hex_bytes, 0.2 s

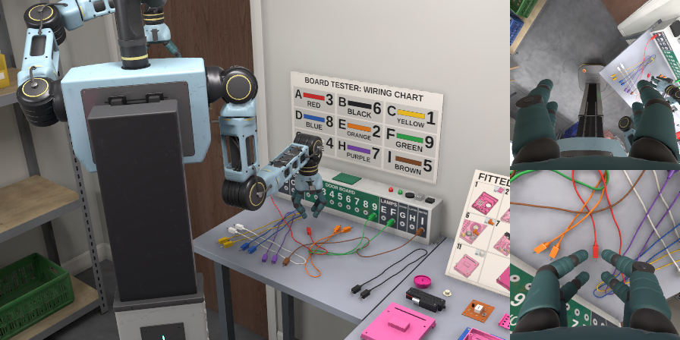R 123 855 1597, 0 100 0, -100 0 -7, 17, tips 19 -17 131, 19 17 131, -19 17 131, -19 -16 131. L -306 406 1702, 0 100 0, 99 0 11, 112, tips 19 66 131, 19 -66 131, -19 -66 131, -19 66 131. Base. Camera 936, -2 40 91, 100 5 0

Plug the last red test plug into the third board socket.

8397FC874800800800D7D800800800800800800800800800800800800800800800800800800000800800800800800800800800800800800800800800800
